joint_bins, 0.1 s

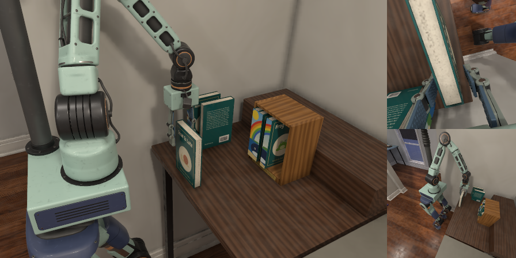R joints -80 28 -57 132 40 38 76, 330 176 134, 0 0 -100, -99 -13 0, 52. Torso joints 360. Base. Camera 5 -720 752, 32 79 -53, 93 -37 2

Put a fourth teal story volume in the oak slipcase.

128 128 128 128 128 128 128 23 128 128 128 128
